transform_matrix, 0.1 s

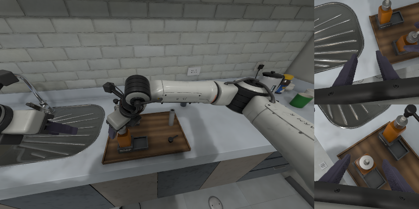R 481 69 1012, 36 34 -87, 69 -73 0, 86. L 451 246 1074, 52 -10 -85, -19 -98 0, 51. Base. Camera 155 -18 1365, 78 -17 -60, -21 -98 0
right matrix: 0.630 0.688 0.361 0.481 0.598 -0.726 0.340 0.069 0.496 0.002 -0.868 1.012; gripper: 0.086
left matrix: 0.832 -0.191 0.521 0.451 -0.161 -0.982 -0.102 0.246 0.531 0.001 -0.847 1.074; gripper: 0.051
base: 0.000 0.000 0.000

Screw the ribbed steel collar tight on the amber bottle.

right matrix: 0.630 0.688 0.360 0.480 0.598 -0.726 0.341 0.069 0.496 0.001 -0.868 1.020
left matrix: 0.844 -0.174 0.507 0.453 -0.144 -0.985 -0.097 0.242 0.516 0.009 -0.857 1.076
